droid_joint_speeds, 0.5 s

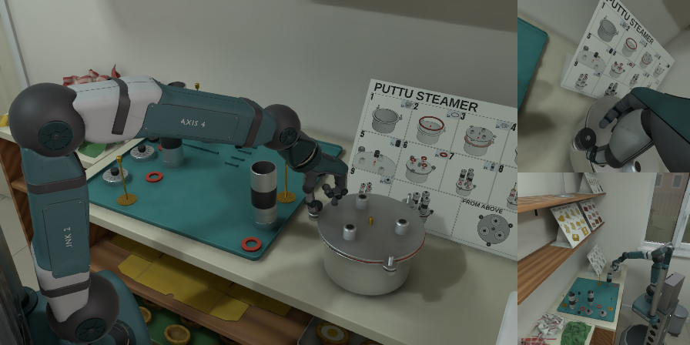R joints -2 -3 115 30 0, 536 28 138, 0 0 -100, 100 3 0, 20, tips 13 22 125, 15 71 126, 6 43 74. Torso joints 474. Base. Camera 60 -690 781, 35 75 -56, 90 -43 -2

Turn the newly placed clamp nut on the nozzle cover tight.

[-0.11, 0.03, -0.03, 0.01, 0.00, 0.91, 0.003, 0.000, -0.001, 0.000, 0.000, 0.000, 0.000, 0.000, 0.000, 0.000, 0.000, 0.000, 0.000]
